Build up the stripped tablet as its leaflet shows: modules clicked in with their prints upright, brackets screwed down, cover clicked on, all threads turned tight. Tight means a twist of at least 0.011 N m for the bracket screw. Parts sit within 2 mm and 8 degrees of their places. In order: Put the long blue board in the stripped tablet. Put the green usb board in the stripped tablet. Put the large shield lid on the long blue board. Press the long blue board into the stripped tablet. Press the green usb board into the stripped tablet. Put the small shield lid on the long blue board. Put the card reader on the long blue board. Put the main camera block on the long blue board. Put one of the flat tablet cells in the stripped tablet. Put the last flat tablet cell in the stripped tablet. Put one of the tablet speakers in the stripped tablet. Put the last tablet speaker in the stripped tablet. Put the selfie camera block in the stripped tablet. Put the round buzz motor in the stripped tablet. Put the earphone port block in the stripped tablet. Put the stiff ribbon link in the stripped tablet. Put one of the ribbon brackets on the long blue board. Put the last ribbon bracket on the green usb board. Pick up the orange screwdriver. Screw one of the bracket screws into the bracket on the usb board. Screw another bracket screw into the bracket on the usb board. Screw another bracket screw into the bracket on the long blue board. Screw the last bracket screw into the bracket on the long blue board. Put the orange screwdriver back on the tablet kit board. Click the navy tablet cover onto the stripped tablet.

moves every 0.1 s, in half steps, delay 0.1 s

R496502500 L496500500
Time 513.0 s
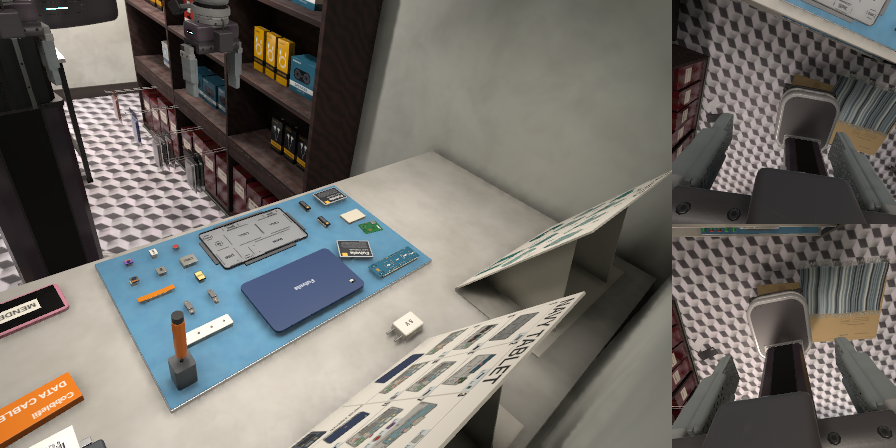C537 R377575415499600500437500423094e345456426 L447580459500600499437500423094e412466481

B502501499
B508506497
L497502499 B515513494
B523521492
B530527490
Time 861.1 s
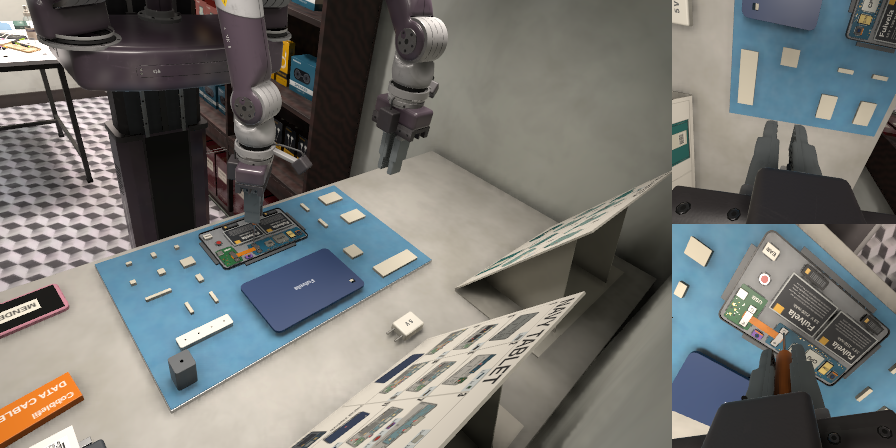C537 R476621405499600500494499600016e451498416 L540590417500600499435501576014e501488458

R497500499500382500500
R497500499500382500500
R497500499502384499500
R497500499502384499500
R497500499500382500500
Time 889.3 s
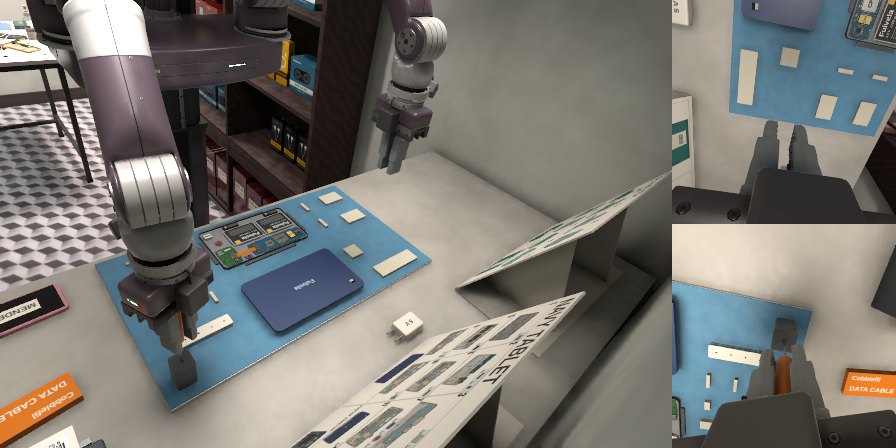C537 R464617329503600499454500411016e432514376 L539591418501600499435501576014e501488458

R495518503
R495520503
R497520502
R497520502
R497518502
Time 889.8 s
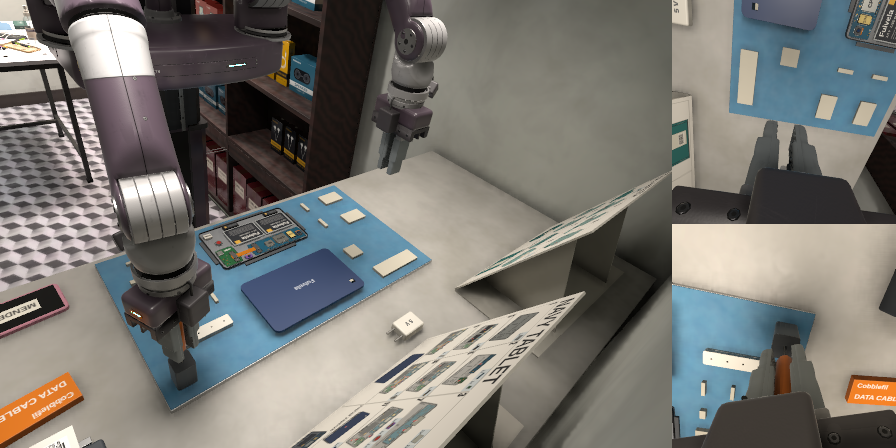C537 R464622329503600499454501411016e433518375 L539591418501600499435501576014e501488458

R495514503
R496508500
R496504500
hold
hold
R495502503500500500516
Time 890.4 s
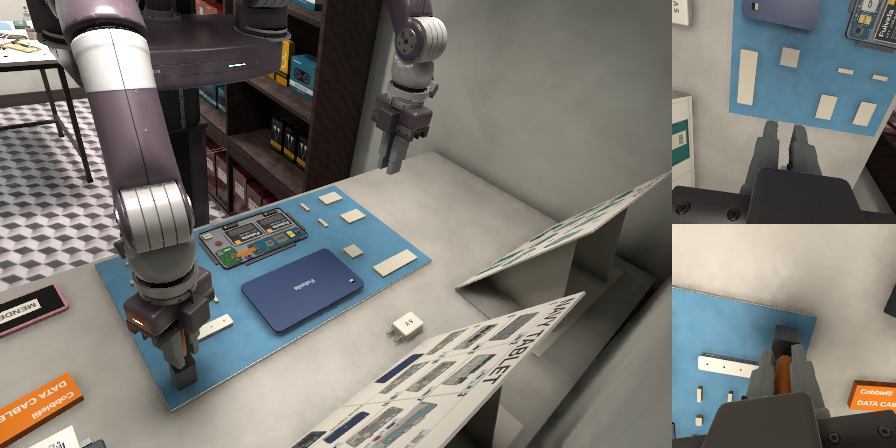C537 R464625329503600499454500411016e433521375 L539591418501600499435501576014e501488458

hold
hold
hold
hold
hold
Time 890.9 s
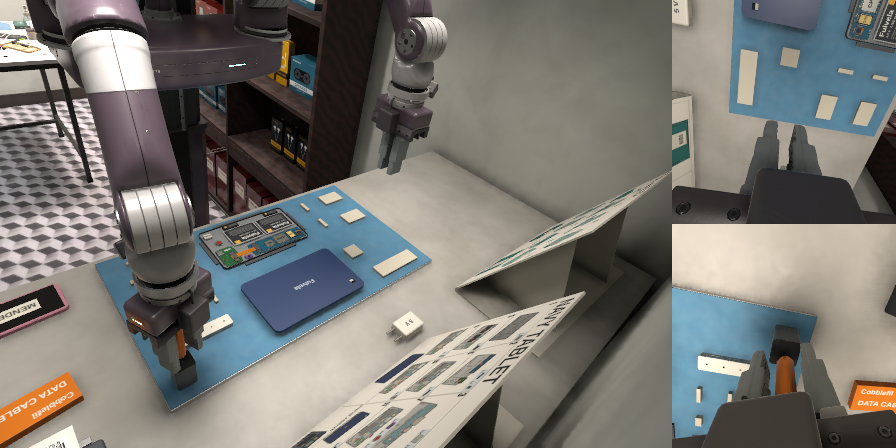C537 R464625329503600499454500411032e433521375 L540591418500600499435501576014e501488458

hold
R484490508500500500497 L489516486
R469480515 L478536469
R455480522 L467554452
R453482530500496500485 L459564441
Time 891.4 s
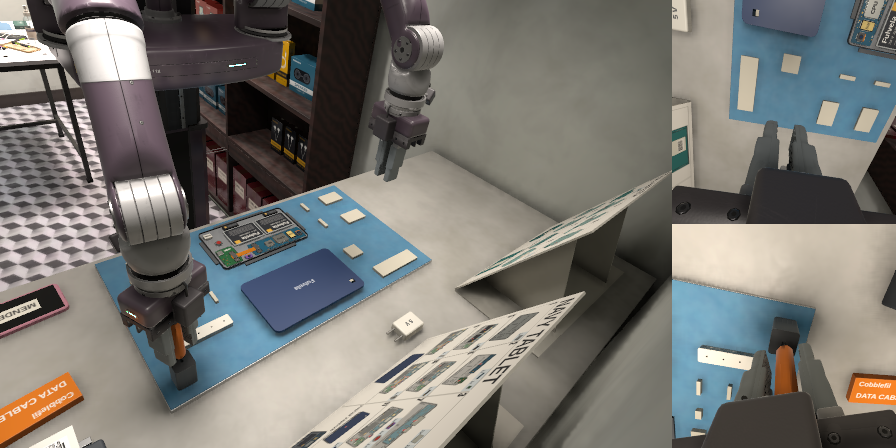C537 R461623331503600499454500411029e431517375 L538594414500600500435501576014e501491455

R478482543500472500500 L460564442
R510480553501448502500 L467556452
R542478558502428503500 L477540468
R564480561502418503500 L485524481
R570480560500416504500 L490510492
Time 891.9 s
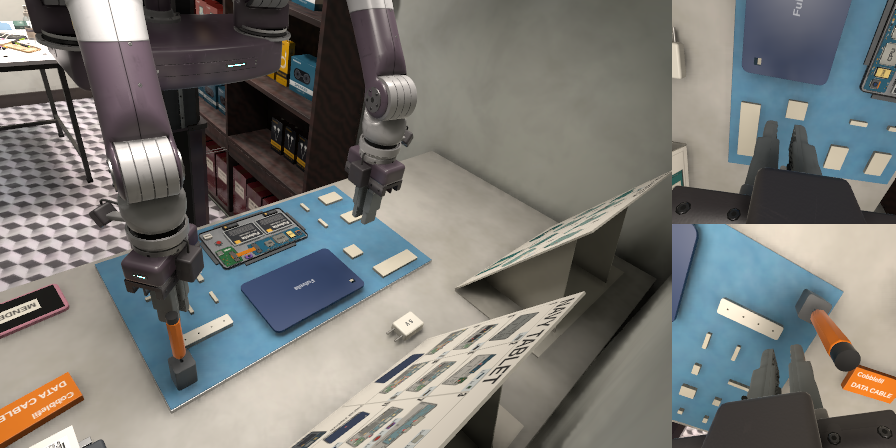C537 R461618343502600500488500401014e432506381 L530610400500600500435500576014e499505444

R567480559499418503500
R557482551500426500500
R544486543501440502500
R531490530501460502500
R518494517500476500500
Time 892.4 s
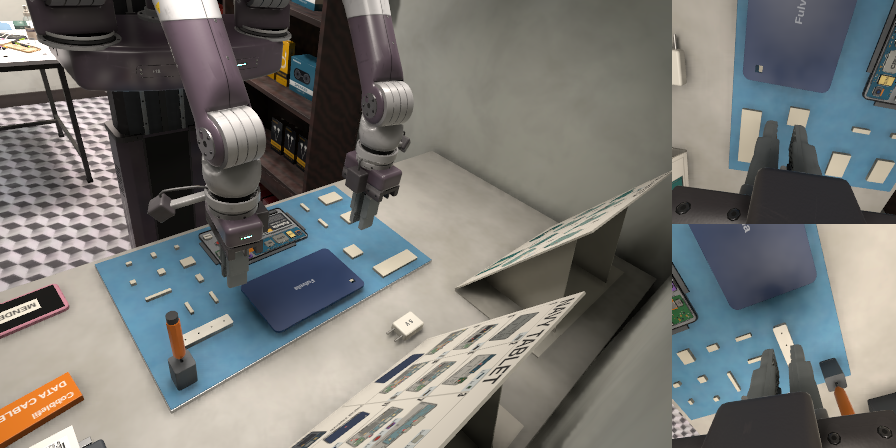C537 R478613357499600500556501417014e442503391 L529611399500600499435501576014e499506443

R507498507
hold
R496500500502500499500 L496500500
R494500502
hold
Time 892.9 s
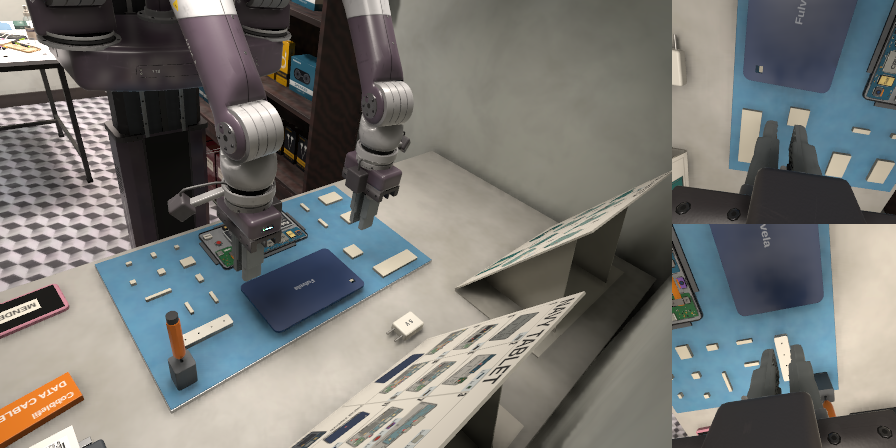C537 R481612359499600501565501424014e444503392 L529611399500600499435501576014e499506443

hold
hold
L497498502
hold
L495498503
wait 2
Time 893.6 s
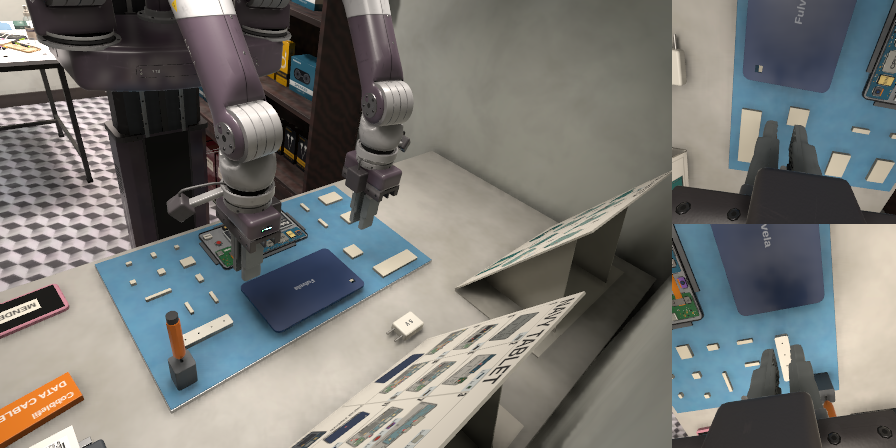C537 R481612359499600501565501424014e444503392 L529611399500600499435501576014e499506443

hold
R496504500 L497504502
R496516500e512532500 L497516502e512532497
R496532500e512548500 L497530499e512550497
R497544502e512560500 L496544500e512562497
R498552501e513566499 L496552500e514566496
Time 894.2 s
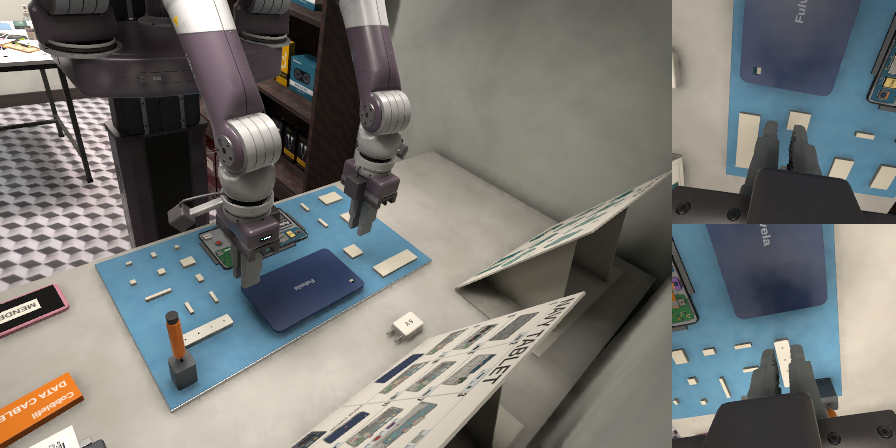C537 R481617359499600501565501424014e444507392 L529616399500600499435501576014e499509443

R496550500e512564497 L497550502e514564496
R496542500e509558499 L497542502e512558497
R494540502e510556501 L497538502e511556498
R495540503e510556501 L496538500e511556498
R497536502e510554501 L496534500e511554498
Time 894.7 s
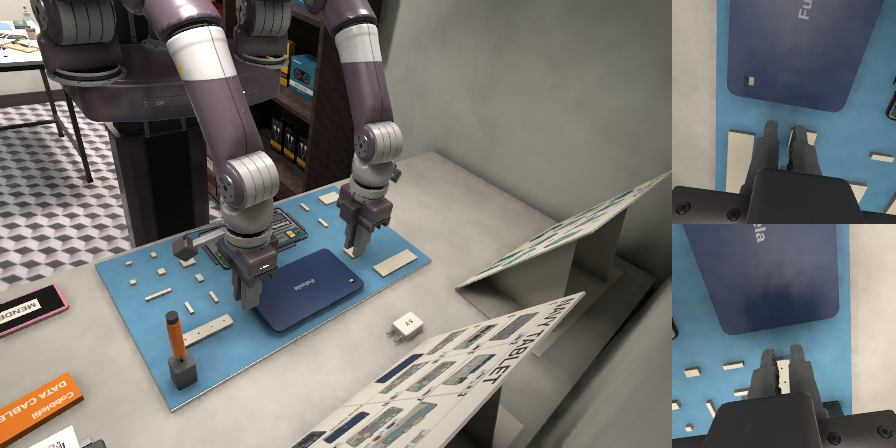C537 R481630359499600501565501424014e444519392 L529629399500600499435501576014e499522443

R497524499e508544502 L497524502e510544501
hold
hold
R497500502
L496502500
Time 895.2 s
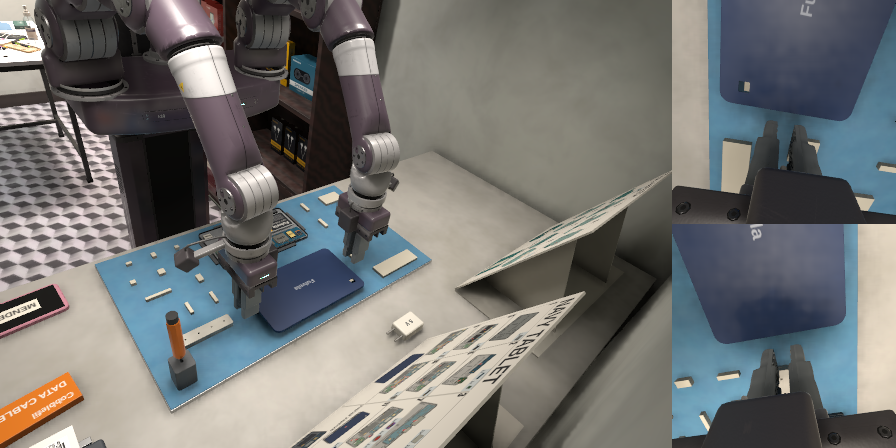C537 R481634359499600501565501424014e444525392 L529633399500600499435501576014e499528443

hold
R497504502 L497504499
R498514504499500498500 L496514498
R500522504 L495520496
R502520506 L492518495
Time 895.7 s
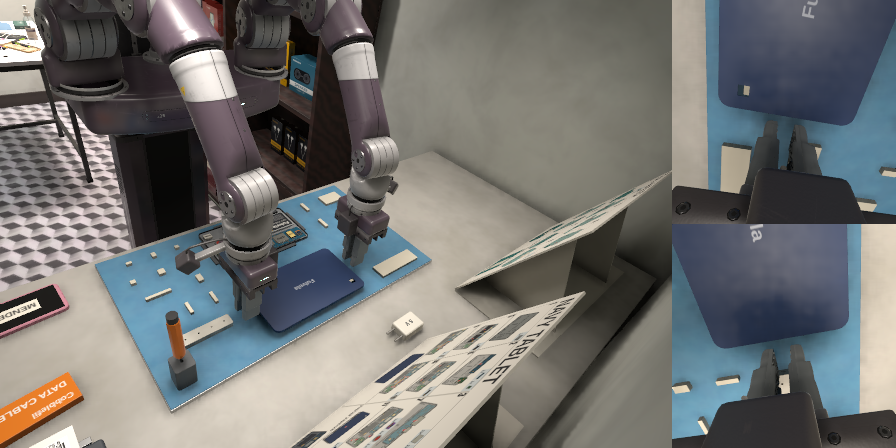C537 R481636359500600500565501424014e444526392 L529635399500600500435500576014e499529442

R503512505 L492510495
R502504503 L492504498
R500500504 L492500498
hold
hold
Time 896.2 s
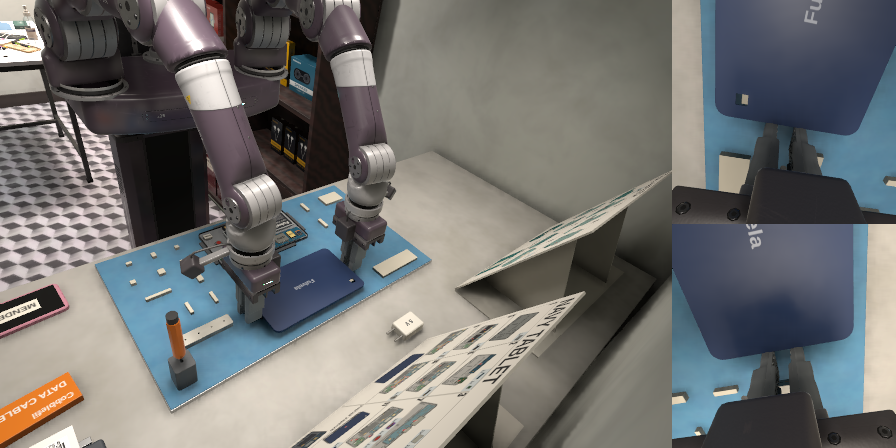C537 R482638360499600500565501424014e446528392 L528637398501600500435501576014e499531441

hold
R500490507 L490490499
R496482512 L486482504
R483484525 L474484519
R470492541 L461490535
R460496552 L453494545
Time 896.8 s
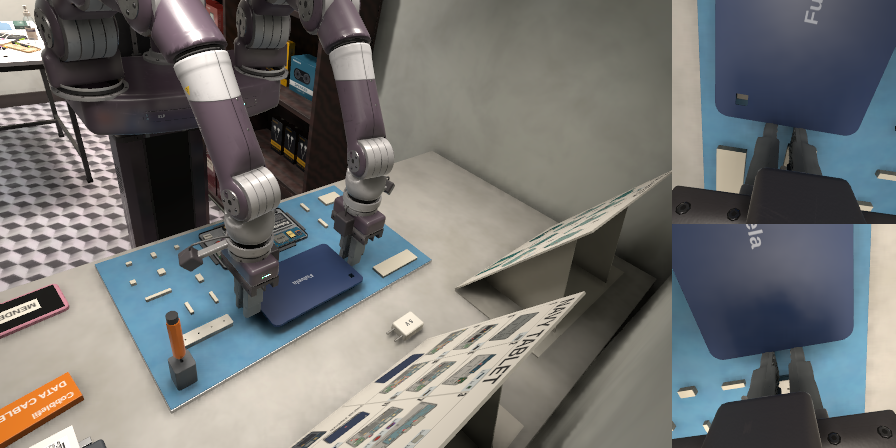C537 R481636362499600500565500424014e445525393 L527635400501600500435501576014e498528443

R456498557 L449498550
R457500559 L447500551
R457500559 L447500551
R455500560 L447498551
R455500560 L447498551
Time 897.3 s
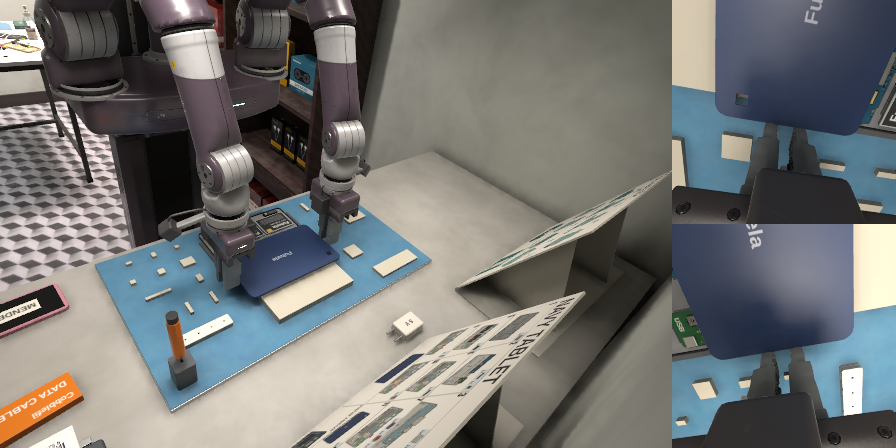C537 R469635376499600500565500424014e441517399 L515634414501600500435501576014e492519448

R457500559 L447500551
R456500557 L449500550
R460500552 L451500546
R466502546 L457500540
R477508531502500499500 L470506524
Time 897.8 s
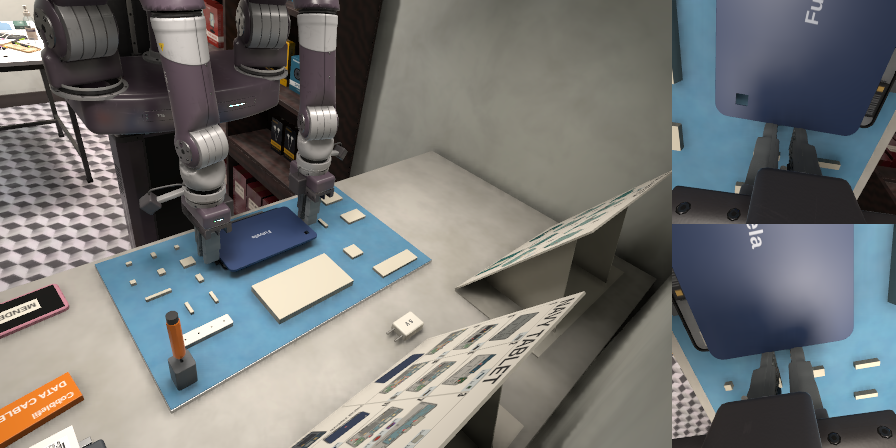C537 R457635391499600500565500424014e438511405 L503635429501600500435501576014e487513454

R491512515 L482510509
R497508507 L491508501
L493504497
hold
hold
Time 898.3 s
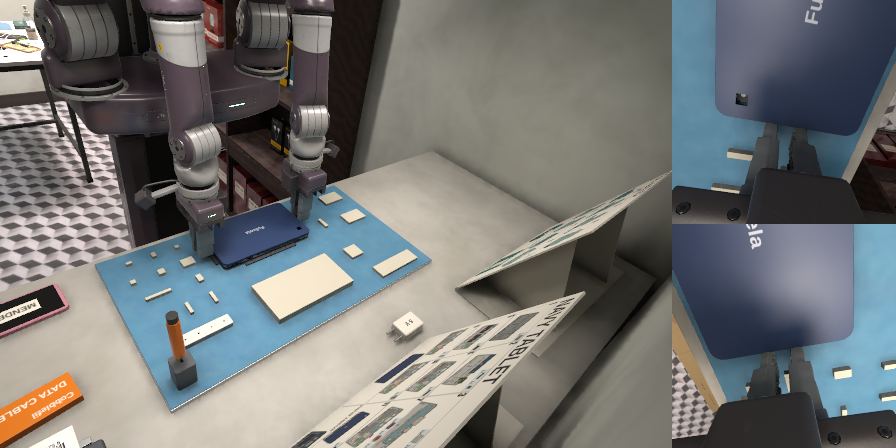C537 R454637395499600500565501424014e438512406 L500636432501600500435501576014e486514454

hold
hold
R501506502 L494504494
R501510502 L494508494
R501510502 L494508494
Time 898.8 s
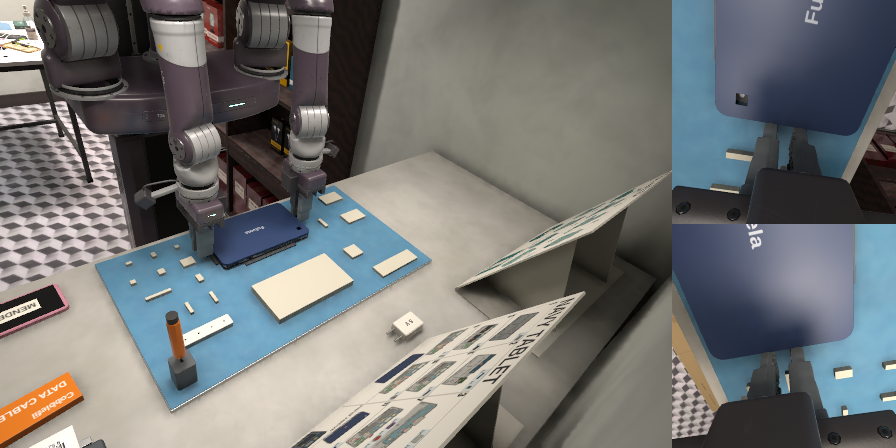C537 R454638395499600500565501424014e438512406 L500637433501600500435500576014e486514454

R503506501 L495504496
L493502497
hold
hold
hold
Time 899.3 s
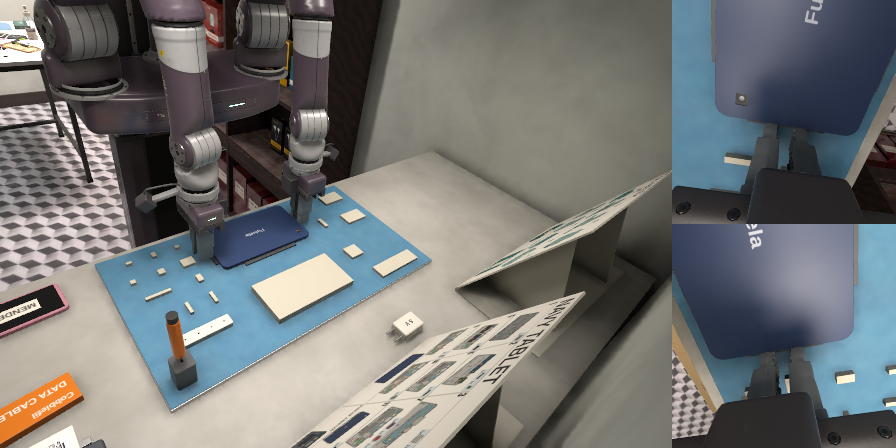C537 R454639395499600500565501424014e439514405 L500638432501600500435500576014e486515453

R497500499 L497500499
R493498497 L499498503
R493490497 L500490504
R498482501 L496482500
R513486516 L479484485
R530494531 L460492471
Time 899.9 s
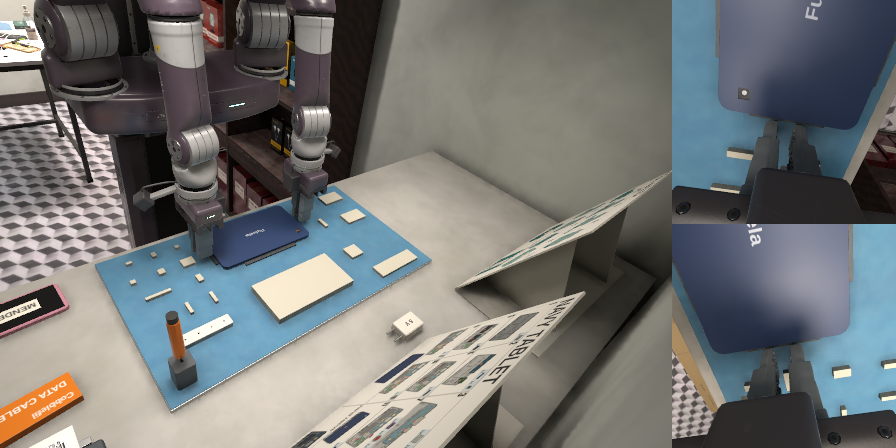C537 R454637395500600500565500424014e438512406 L500636433500600499435501576014e486513455

R542498539 L450498463
R544500538 L452500462
R530506528 L463506472
R513512516 L479512485
R504516507 L488514493
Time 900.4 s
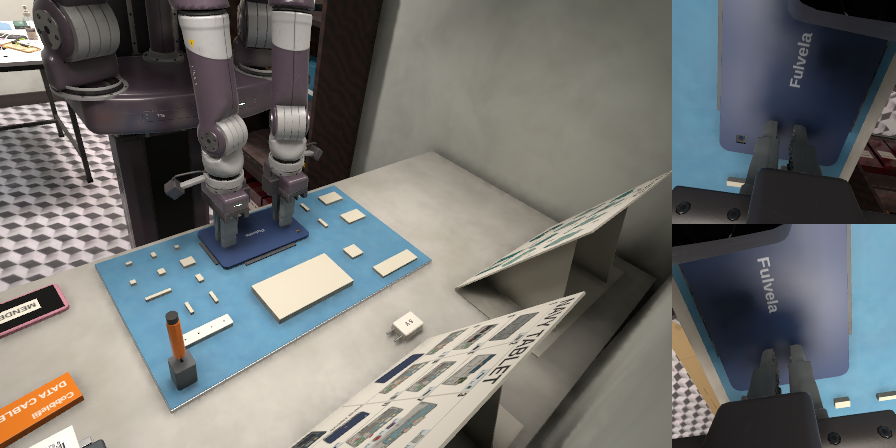C537 R464636403499600500565500424014e444512413 L490636424501600500435501576014e478514450

R499516503 L494516499
R498520501 L496518500
R498524501 L496522500
hold
hold
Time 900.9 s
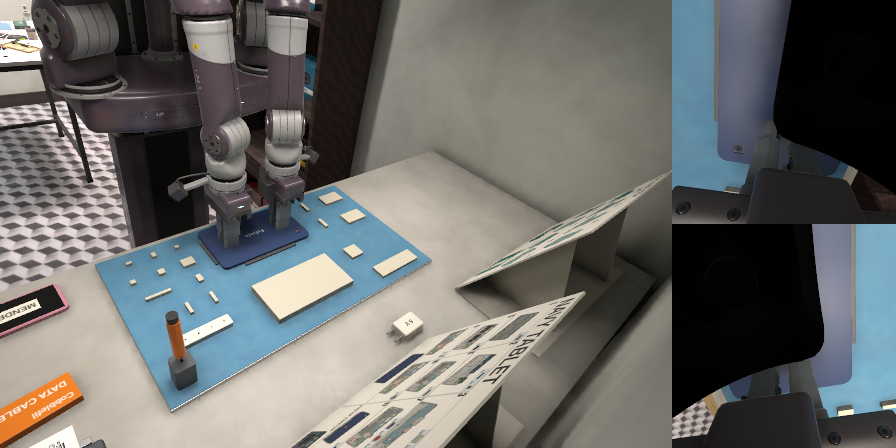C537 R464638404500600500565500424014e445514413 L489637423501600499435501576014e478516448

L496522500
hold
hold
R498506501 L496504500
R497488499502500499540 L498488501500500500540
R491470494502500499540 L504468507500500500540
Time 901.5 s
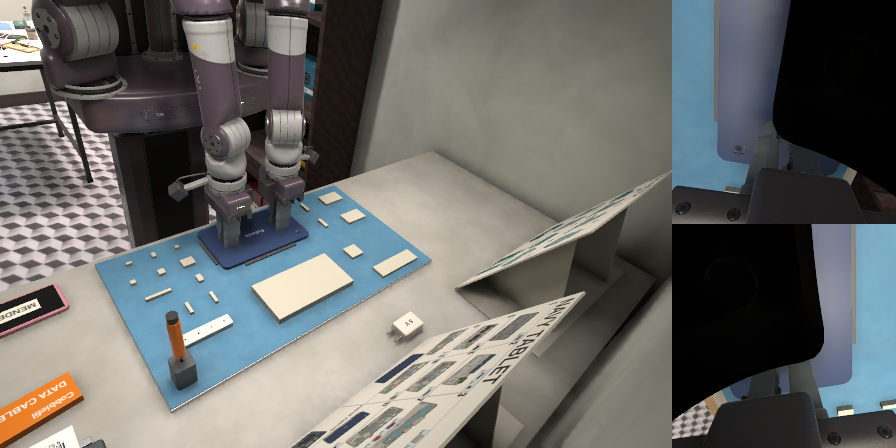C537 R464638404499600500565501424014e445514413 L489637423501600500435501576014e478515449

R478454488499500498540 L511452517500500500540
R462450475499500498540 L528448532500500500540
R448452457500500500536 L546452542
R445454448 L556454542
R445454448 L556454542
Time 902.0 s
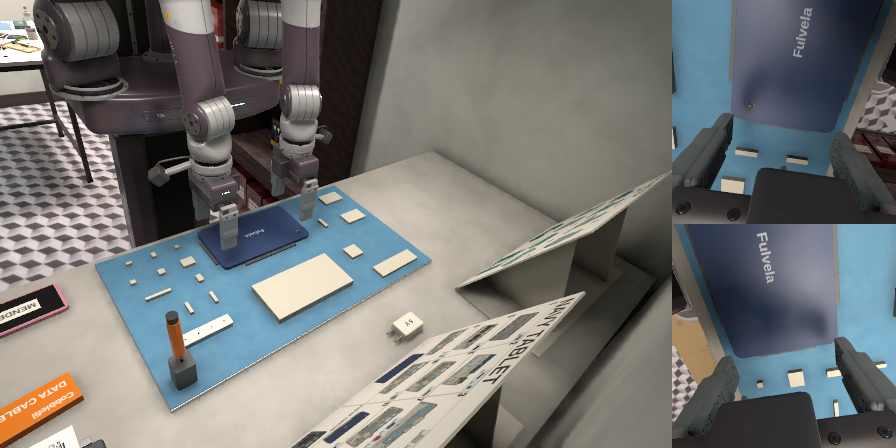C537 R458626398500600500565500424094e435503412 L496625429500600499435501576094e481505458

R449460454 L549460539
R457468463 L539468534
R469480475 L527478523
R479488483 L516488514
L506496506
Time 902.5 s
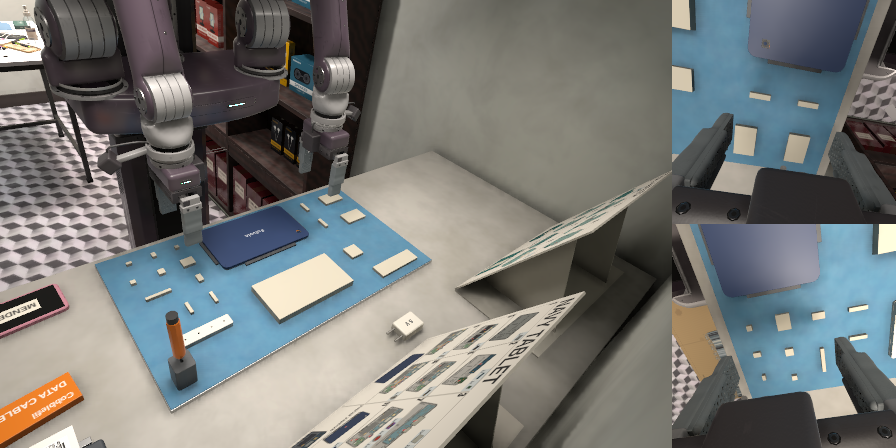C537 R447616387500600501565500424094e423496408 L508615439500600499435501576094e486498468

R493500497
hold
L496500500
hold
hold
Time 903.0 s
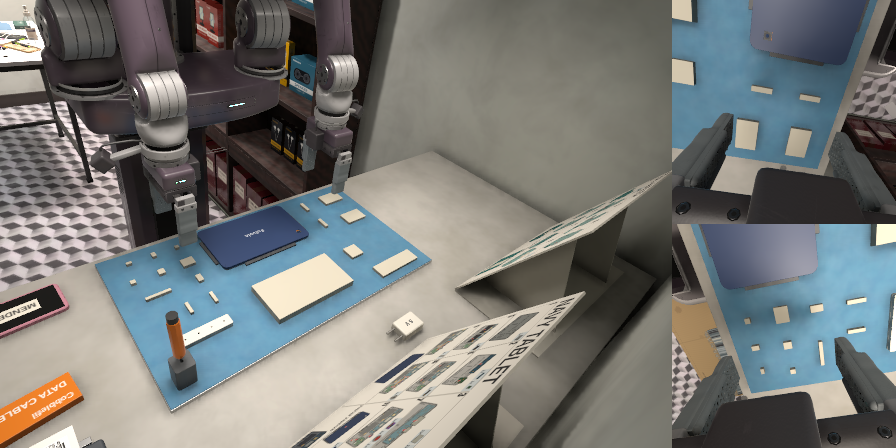C537 R445616386500600500565501424094e422495408 L510615440500600499435501576094e486497469

hold
hold
R497502499
hold
hold
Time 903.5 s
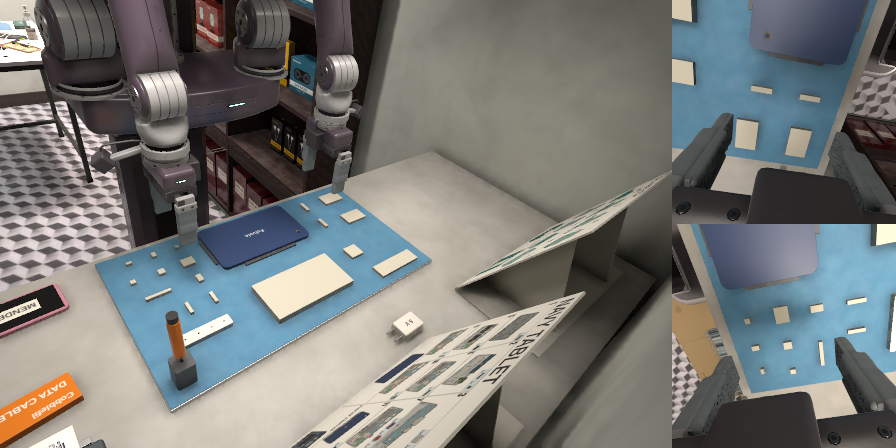C537 R446616386500600500565501424094e422495408 L510615440500600499435501576094e486497469

done
